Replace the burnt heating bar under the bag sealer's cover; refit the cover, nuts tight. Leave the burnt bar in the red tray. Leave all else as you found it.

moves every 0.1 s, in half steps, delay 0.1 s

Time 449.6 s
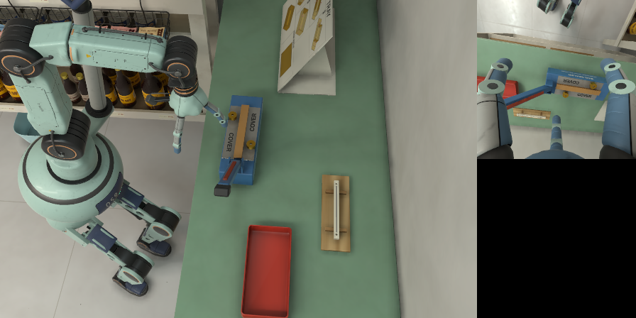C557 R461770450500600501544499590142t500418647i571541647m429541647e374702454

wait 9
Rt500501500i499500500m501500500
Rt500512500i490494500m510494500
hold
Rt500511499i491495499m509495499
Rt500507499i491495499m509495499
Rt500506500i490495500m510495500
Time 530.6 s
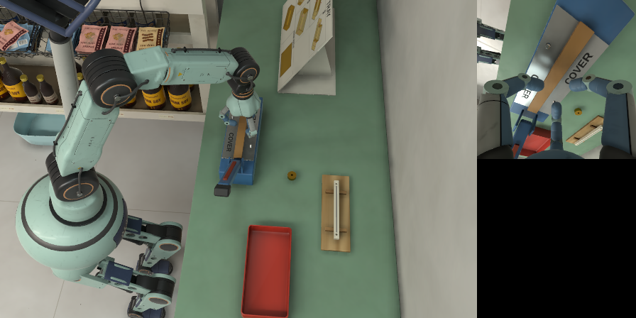C557 R493807477500600499599500488043t500471633i525515633m475515633e421713440

hold
hold
R498508498
R498516498
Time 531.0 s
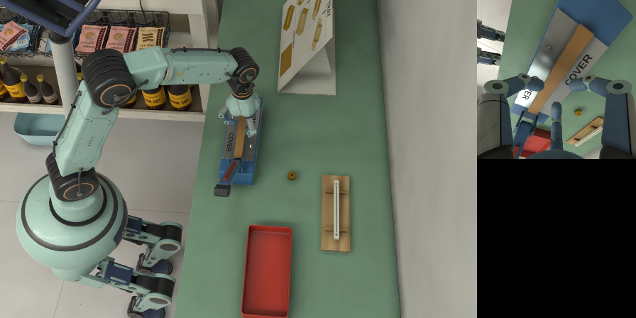C557 R493807477500600500599500488043t500471633i525515633m475515633e421713440

R498526498500502500500
R500530498
R500526500
R500518500
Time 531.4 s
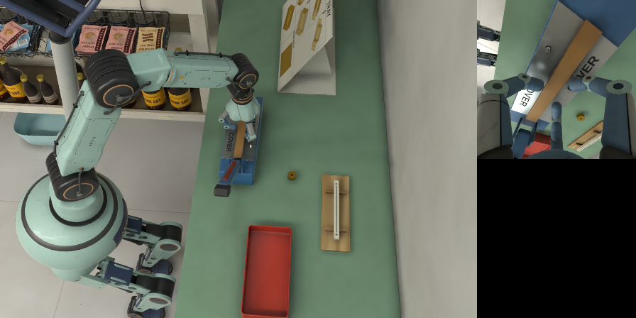C557 R493813476500600500599500487043t500471633i525515633m475515633e422714441

hold
R500502500
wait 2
R500502500t500506500i496497500m505497500
R500504500
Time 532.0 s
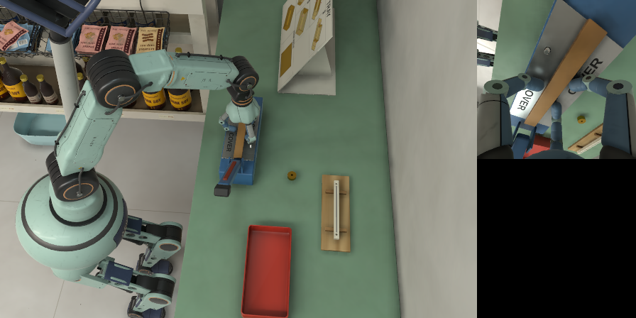C557 R493815476500600500599500487043t500471633i525515633m475515633e423714441

R500506500t500505500i496497500
R500506500t500499500i496497500m505497500
R500506500t500500499i498499499m502498499
R500508500t500503498i496497497m505497497
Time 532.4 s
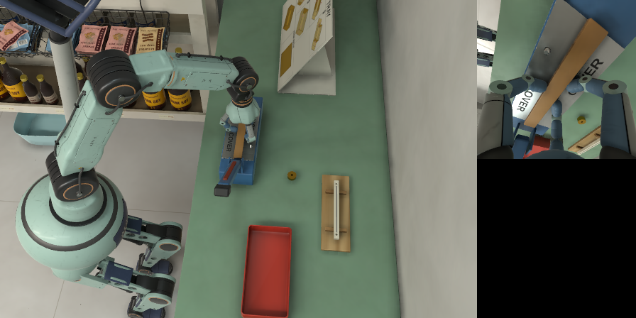C557 R493815476500600500599500487033t500475633i521512633m480512633e423715441

Rt500506497i493496496m507495496
Rm507495496
Rt500506498i494495497m506494497
Ri496494498
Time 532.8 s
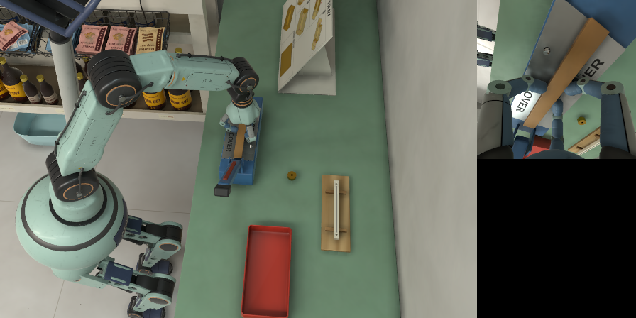C557 R493816476500600500599500487027t500476631i517512630m484512631e424715441

Rt500506499m504493498
R500496500
R498488500
R500476500t500507497i498493497m502493496
R502468500
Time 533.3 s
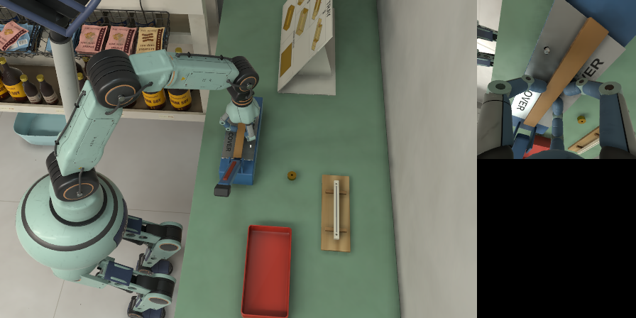C557 R493814476500600500599500487026t500475633i516511631m485511632e423714441

R510462503i496495496m505495495
R525460508
R557468512
R585482516i496495497m503495498
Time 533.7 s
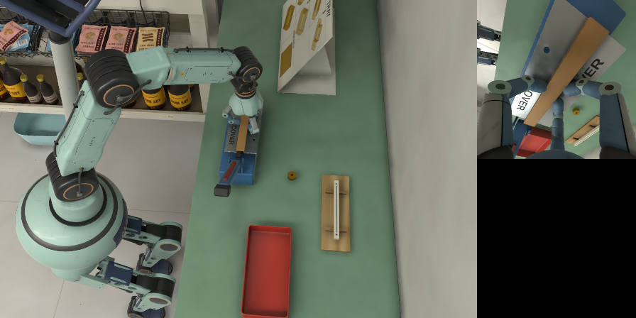C557 R497806477500600500599500487025t500475632i515511630m486511630e423714441

R599496518
R601510516
R589538510
R572562506
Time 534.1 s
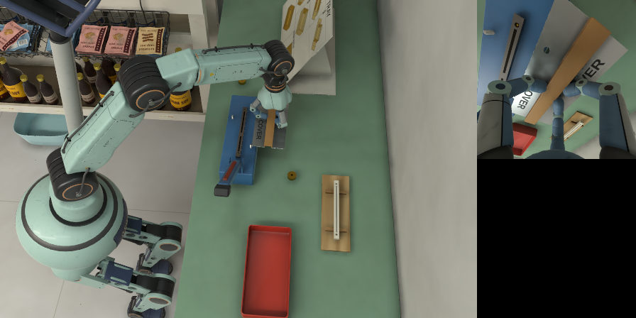C557 R518806481499600500599501487024t500476632i514512630m487511631e438726447

R552576507
R535576509500498498500
R523560509i498494497m501494497
R513538508
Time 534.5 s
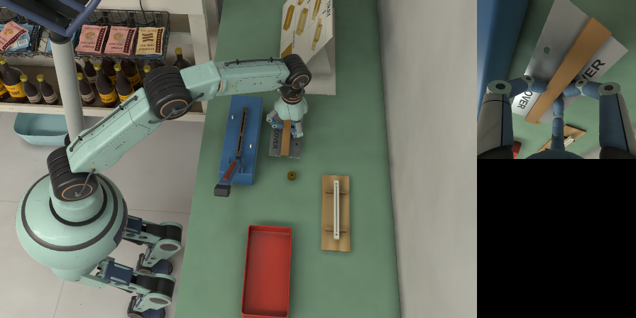C557 R528822483499600500599501488024t500476632i514512630m487511631e449739451

R505516505
hold
hold
hold
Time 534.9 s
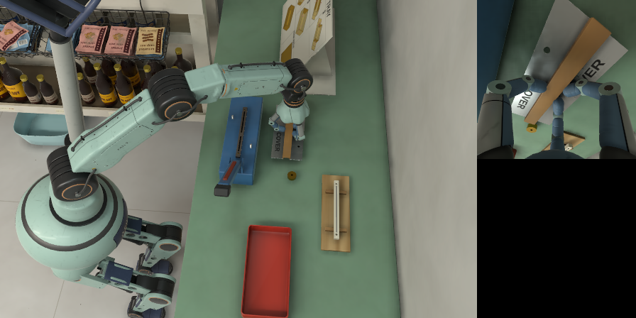C557 R529825484500600500599500488024t500476632i514511630m487511630e451743452

R500506500498500500500
R500514500
R502520500496500499500
R502524500494500501500
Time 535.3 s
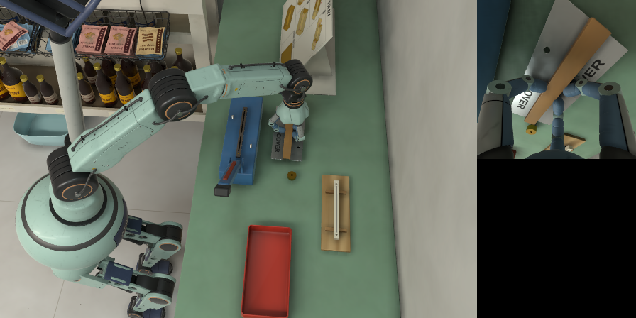C557 R529827484500600499599500488024t500476632i514511630m487511630e452743452

R500522502t500508496m500493498
R500516500
R500506498
hold
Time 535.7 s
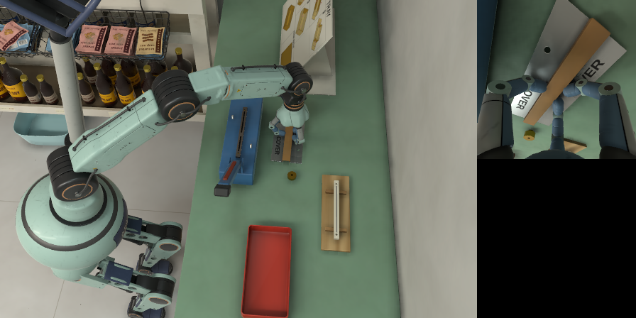C557 R530832484500600496599500488024t500476632i514511630m486511630e453746454

Ri499493498m500494499
hold
R500502500t500506496i499496498m501496499
Rt500502499i500498500m500498500
R500500500500498500500t500499500i501501500m499500500
Rt500497500i503502500m497502500
R500498500500500500500t500495500i505503500m495503500
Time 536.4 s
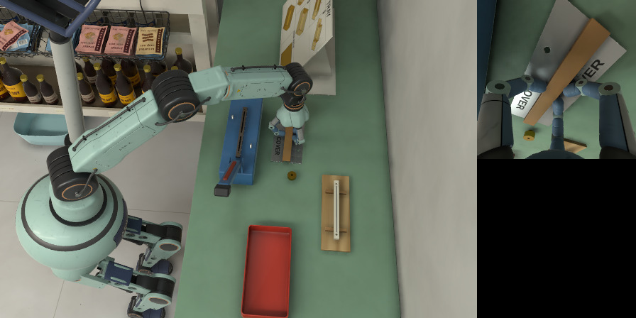C557 R530832484500600496599500489025t500475632i514512630m486511631e453746454

R500490500t500494500i509503501m490504501
R500478500t500498500i508502502
R498462500m494501502
R492448499t500502500i503500501m497500501
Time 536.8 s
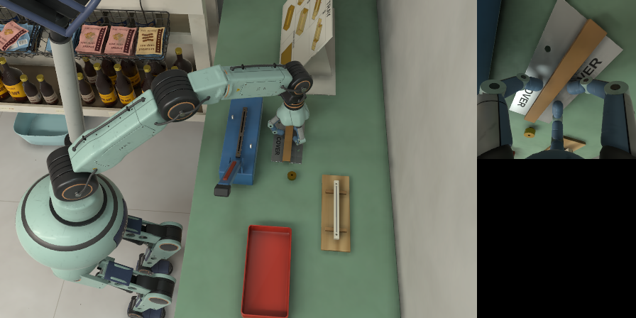C557 R530829484500600496599500489040t500469632i522515631m478515631e452745453

R478432495502502500500
R461422491504502501500
R439426488504502501500
R419442487504502501500
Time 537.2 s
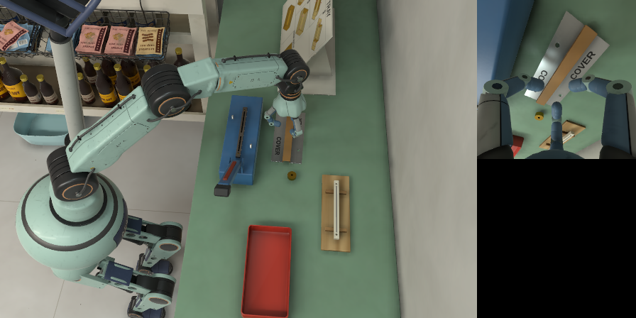C557 R525815482500600498599500488042t500471632i525515632m475515632e447736451

R407464487
R401484488
R407496489
R419502489
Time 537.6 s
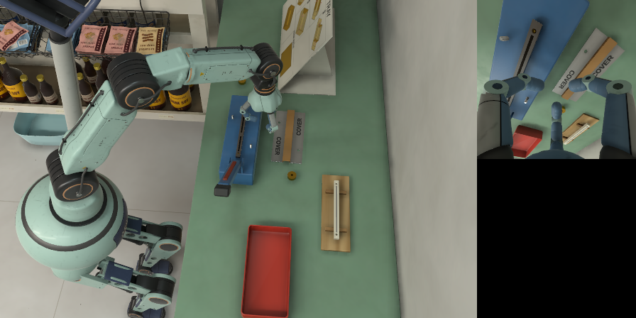C557 R506807480500600500599499487042t500471632i525515632m475515632e430720444

R445506490
R469508494
R486506496
R496502499
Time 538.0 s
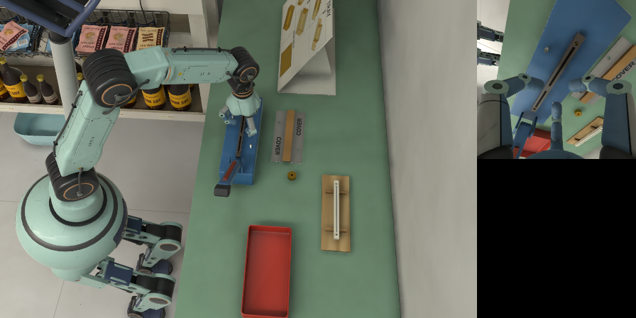C557 R493808477500600500599500487042t500471632i525515632m475515632e421713441

hold
hold
R502508500t500505500i497498500m504497500
R502518498
R502528498i496498500
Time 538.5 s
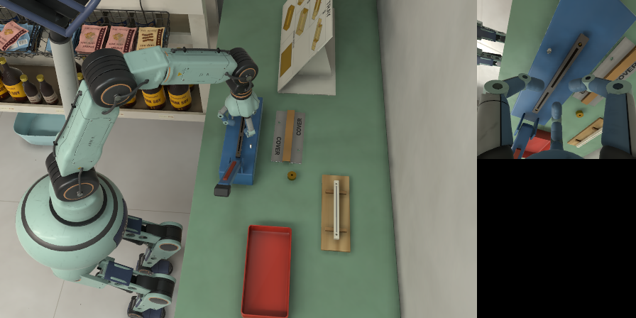C557 R492809477500600500599500487040t500472632i524514632m476514632e421713441

R500534500t500501499i498499499m502499499
R500530500t500501500i499499500m501500500
R500520500t500501499i498498499m503498499
Rt500499501i501500501m500500501
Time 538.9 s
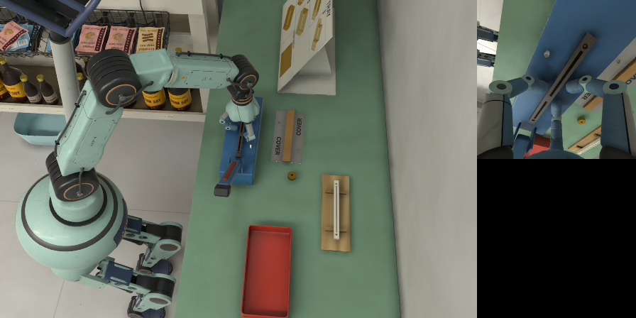C557 R492815477500600500599500487032t500476632i521513632m479512632e424715442

R500502500t500502499i497498499m503498499
Rt500499501i500500501m499501501
Ri501500502m498501501
Rt500504501i497498502m503498501
Ri497498501
Rt500505500i496498500
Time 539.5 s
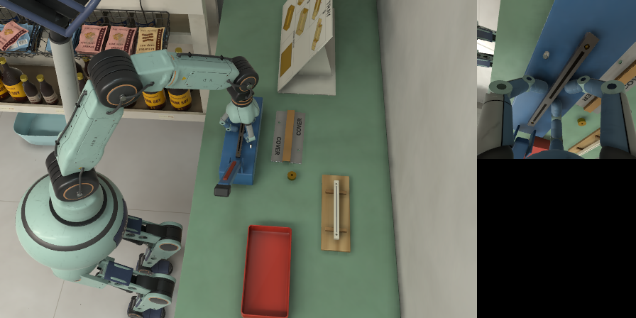C557 R492816477500600500599500487029t500477632i519511632m480511632e424715442

Rt500504500i496498500m504498500
Rt500499500i496498500m504498500
Rt500499499i499499499m502499499
Rt500502498i497498497m504497497
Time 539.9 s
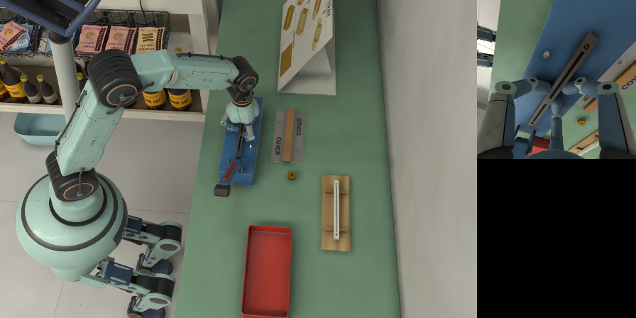C557 R492816477500600500599500487020t500481633i515509632m485509633e424715442

Rt500506496i494496495m506496495
hold
Rt500507497i495495497m505495496
Rm504495498
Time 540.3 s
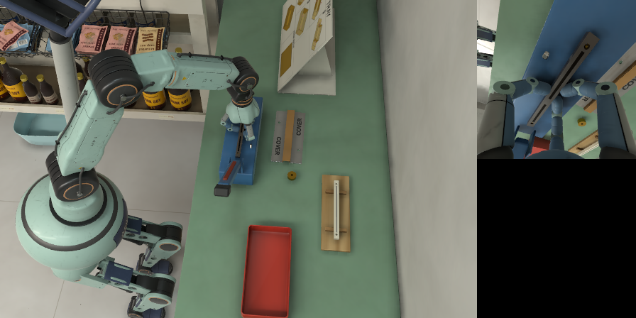C557 R492816477500600500599500487015t500482631i512508630m489508630e424715442

R500498500
R500490500i497495498m503494498
R502480500i497494498
R508468503
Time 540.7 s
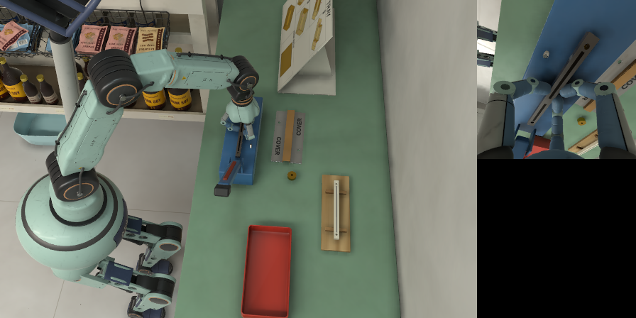C557 R492815477500600500599500487014t500482631i511508630m490508631e424715442

R518462504t500506497i495496496m505495495
R534466505
R547474498
R548478472500498500500i497496497m503495497
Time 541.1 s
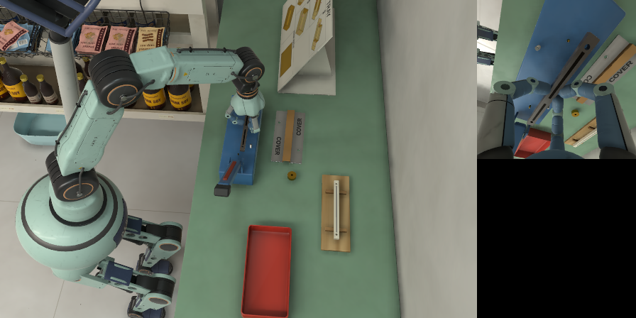C557 R498808478500600500599500487012t500482632i509508630m491508630e424715442

R540482441
R532484414
R528486401i499495498
R524488398500498500500
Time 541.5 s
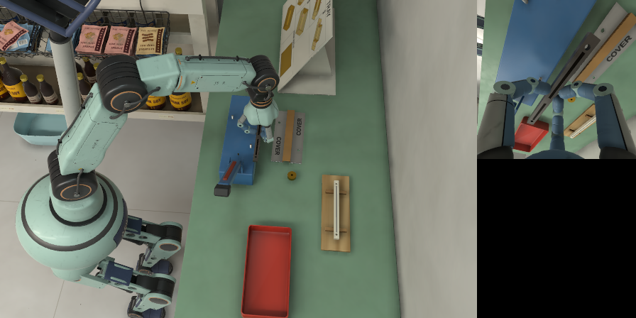C557 R506804464500600500599500488011t500482632i509508630m492508630e428717439

R520490396
R517496395i498496497
R513500395
R511506394498498500500
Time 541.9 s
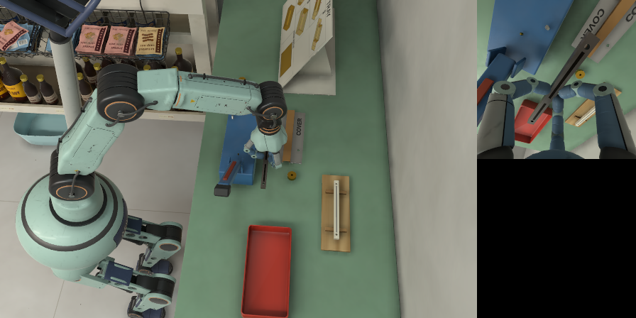C557 R510802442500600501599500489011t500482632i509508630m492508630e428716432

R509510394
R506516396
R505520394
R504522398500498500500
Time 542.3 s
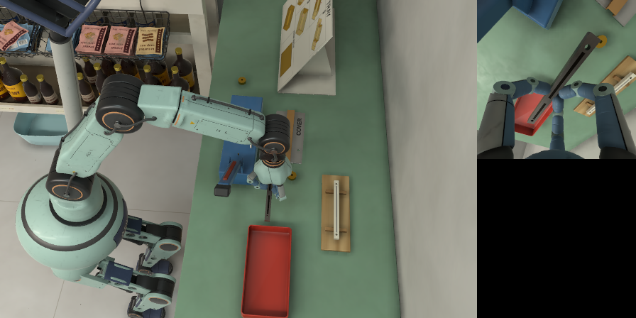C557 R512805418500600500599500490011t500482632i509508629m492508630e429718426

R502526399
R500530397498498500500
R498532399
R498534401
